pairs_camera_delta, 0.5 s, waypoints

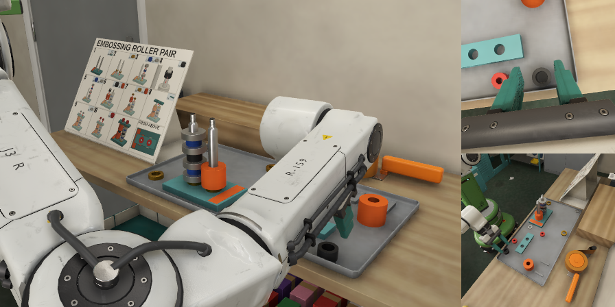R 159 109 706, 35 62 70, 77 24 -59, 45. Camera 432, 0 -93 -37

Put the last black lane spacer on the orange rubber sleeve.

position x=+0 y=+41 z=+16
